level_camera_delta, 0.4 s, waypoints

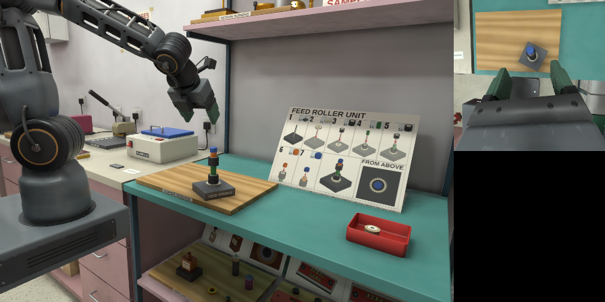R -66 86 767, 29 77 57, 90 -1 -44, 70. Base. Camera 1208, 0 23 97, 100 -2 0

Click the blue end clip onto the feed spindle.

R496494492500500500500 B500500500
